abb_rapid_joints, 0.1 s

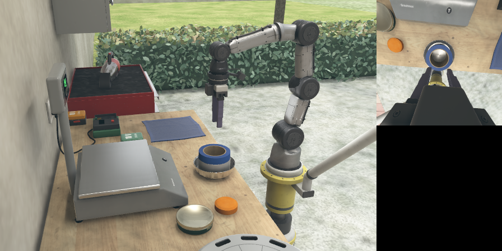R joints 0 -13 12 105 0 75 0, 274 0 200, 0 -1 -100, 0 -100 1, 40. Camera 626 1058 659, -21 -89 -39, -97 23 0
MoveAbsJ [-0.4,-12.7,12.2,105.3,-0.4,75.3,0.5], vmax, fine, tool0;
g_MoveTo 40.0;

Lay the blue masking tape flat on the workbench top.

MoveAbsJ [-7.1,-12.0,15.4,108.3,0.0,68.3,7.1], vmax, fine, tool0;
